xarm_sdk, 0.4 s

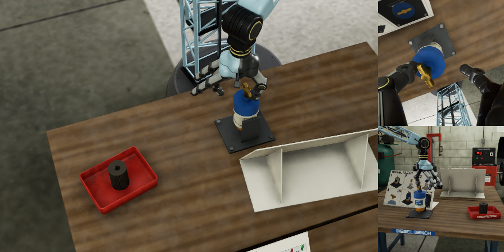R 636 -403 210, -2 -1 -100, -65 -76 2, 80, tips 0 -55 176, 30 125 157, 0 48 178, -30 124 157. Camera 1598 -1084 1571, -54 29 -79, 50 86 -3
arm.set_servo_cartesian([635.6, -403.0, 209.9, 178.9, 0.3, -40.3])
arm.set_gripper_position(444)
arm.move_thumb(0.0, -55.0, 176.3)
arm.move_index(30.3, 124.5, 156.9)
arm.move_middle(0.0, 47.9, 177.8)
arm.move_ring(-30.3, 124.2, 156.9)

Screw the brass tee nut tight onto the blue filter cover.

arm.set_servo_cartesian([635.7, -406.7, 209.6, 179.0, 0.4, -40.4])
arm.set_gripper_position(353)
arm.move_thumb(0.0, -42.7, 175.1)
arm.move_index(30.3, 124.6, 156.9)
arm.move_middle(0.0, 48.6, 177.3)
arm.move_ring(-30.3, 123.9, 157.6)
